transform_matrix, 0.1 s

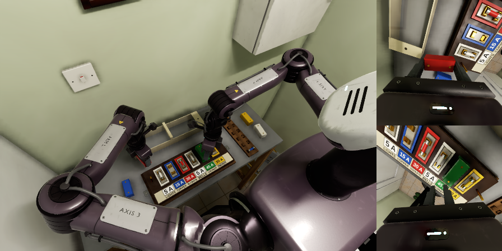R 362 24 964, -15 17 -98, 64 -73 -22, 20. L 492 268 960, 0 1 -100, -97 -23 0, 71. Base. Camera 83 298 1734, 48 -30 -82, -51 -86 2
right matrix: 0.750 0.645 -0.145 0.362 0.661 -0.731 0.168 0.024 0.002 -0.222 -0.975 0.964; gripper: 0.020
left matrix: 0.230 -0.973 0.004 0.492 -0.973 -0.230 0.006 0.268 -0.005 -0.005 -1.000 0.960; gripper: 0.071
base: 0.000 0.000 0.000

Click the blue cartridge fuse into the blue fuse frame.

right matrix: 0.631 0.757 -0.172 0.353 0.776 -0.615 0.141 -0.022 0.001 -0.222 -0.975 0.958
left matrix: 0.162 -0.987 0.000 0.471 -0.987 -0.162 -0.004 0.224 0.004 0.001 -1.000 0.962; gripper: 0.061
